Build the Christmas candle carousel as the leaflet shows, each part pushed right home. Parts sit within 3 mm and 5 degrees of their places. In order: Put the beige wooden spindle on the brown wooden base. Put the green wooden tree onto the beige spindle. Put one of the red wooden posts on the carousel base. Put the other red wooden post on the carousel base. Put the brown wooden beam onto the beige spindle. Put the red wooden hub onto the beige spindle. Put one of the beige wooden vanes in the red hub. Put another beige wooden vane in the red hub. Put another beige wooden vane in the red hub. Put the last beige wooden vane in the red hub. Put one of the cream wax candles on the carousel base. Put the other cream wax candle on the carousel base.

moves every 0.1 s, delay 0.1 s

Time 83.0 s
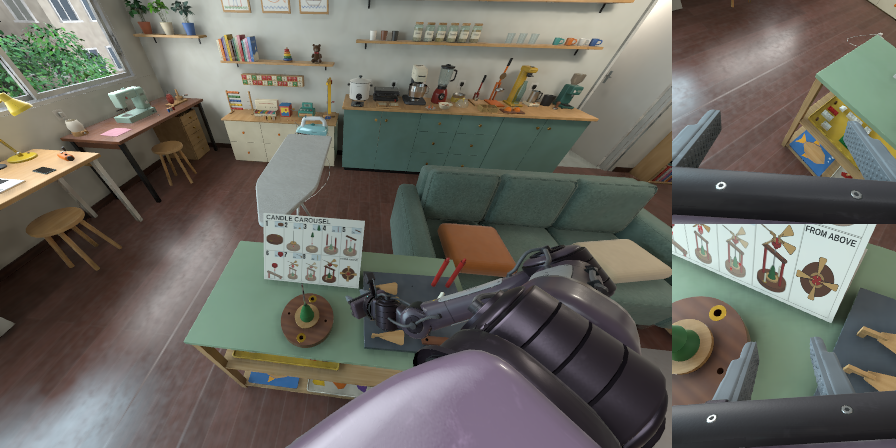C543 R524678352472571564592501540045e607578304 L395632213455556570578487561110e398528159 E466543

R553493515498513499500
R552493514498512499500
R552492514498512499500
R552492514497512499500
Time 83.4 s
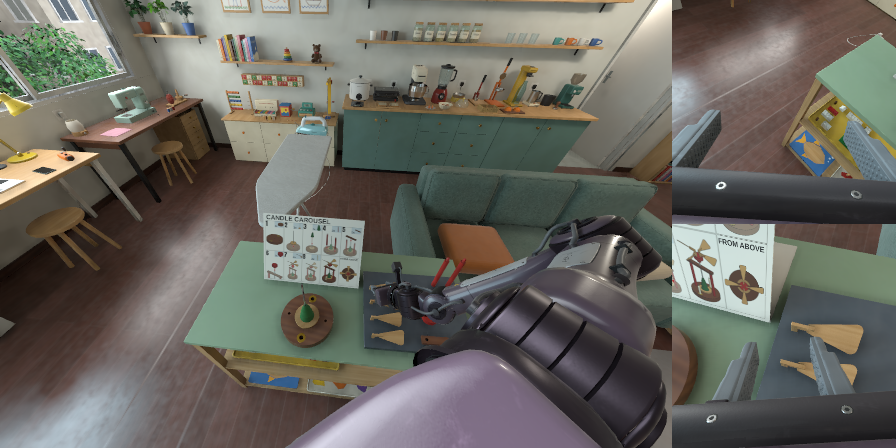C543 R547674358485574566598500522045e610563306 L395632213455556570578487561110e398528159 E466543

R552493514497513500500
R553493514498513500500
R553493513498512500500
R553493514497512500500
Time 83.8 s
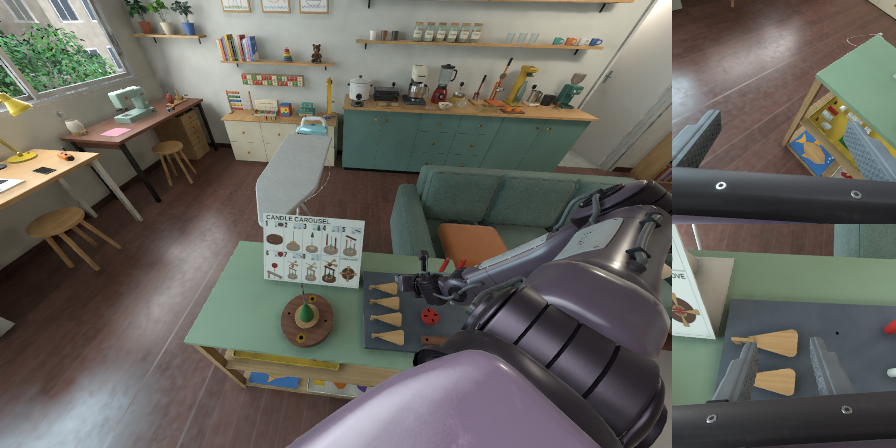C543 R569670365498576565600501503045e610549307 L395632213455556570578487561110e398528159 E466543

R552493513497513500500
R552493513498513500500
R552493513497512500500
R551493513497512500500
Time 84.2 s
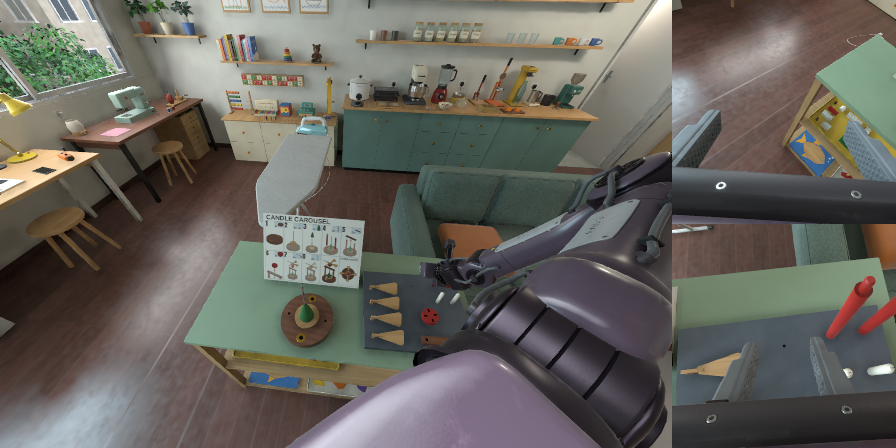C543 R591666371509579561599501484045e608541307 L395632213455556570578487561110e398528159 E466543

R550493512498512500500
R538495509498509500500
R518499504
R505501501500501500500
